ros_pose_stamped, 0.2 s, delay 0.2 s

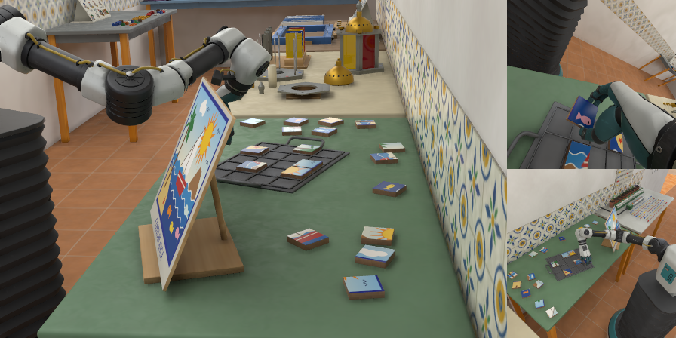R 390 -473 887, 0 1 -100, 3 100 1, 51, tips 14 13 124, 24 79 125, 6 79 125, -10 43 56, -22 42 51. Base. Camera -897 -1533 1341, 76 57 -31, 58 -81 -4
pose: {position: {x: 0.3901, y: -0.4732, z: 0.8870}, orientation: {x: -0.017, y: -1.000, z: -0.003, w: 0.001}}
gripper: {position: 0.0513}
thumb: {thumb_x: 0.0145, thumb_y: 0.0130, thumb_z: 0.1243}
index: {index_x: 0.0239, index_y: 0.0792, index_z: 0.1252}
middle: {middle_x: 0.0059, middle_y: 0.0795, middle_z: 0.1252}
ring: {ring_x: -0.0102, ring_y: 0.0432, ring_z: 0.0557}
little: {little_x: -0.0220, little_y: 0.0417, little_z: 0.0506}
base: {forward: 0.0000, left: 0.0000, turn_left: 0.000}

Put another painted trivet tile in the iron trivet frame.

pose: {position: {x: 0.3744, y: -0.4890, z: 0.8461}, orientation: {x: 0.050, y: -0.999, z: -0.001, w: 0.002}}
gripper: {position: 0.0364}
thumb: {thumb_x: 0.0159, thumb_y: 0.0270, thumb_z: 0.1227}
index: {index_x: 0.0229, index_y: 0.0721, index_z: 0.1246}
middle: {middle_x: 0.0064, middle_y: 0.0722, middle_z: 0.1235}
ring: {ring_x: -0.0106, ring_y: 0.0427, ring_z: 0.0555}
little: {little_x: -0.0213, little_y: 0.0409, little_z: 0.0514}
base: {forward: 0.0001, left: 0.0002, turn_left: 0.000}
